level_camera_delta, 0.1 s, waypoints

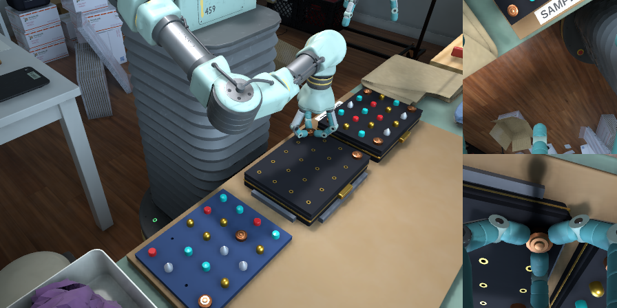R 212 598 794, 0 100 0, 86 0 51, 20, tips 0 -19 132, 16 8 132, -16 9 132. L 354 357 1015, 0 100 0, -70 0 -72, 142, tips 0 82 147, 71 -41 147, -71 -41 147. Base. Camera 661, 0 64 76, 100 -1 0

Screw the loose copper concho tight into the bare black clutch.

R500499500500451500505t500496500i502501500m498501500 L500500500500500500500 B500500501
